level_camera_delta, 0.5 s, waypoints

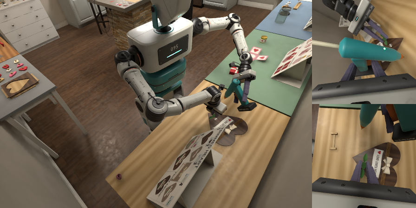R 282 840 628, 25 94 23, 66 1 -75, 18. L 410 746 644, -27 48 -83, -38 74 55, 48. Base. Camera 912, -7 75 66, 100 9 0

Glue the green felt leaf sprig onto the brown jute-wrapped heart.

R522545512500500499497 L503499504500499501499 B500500500
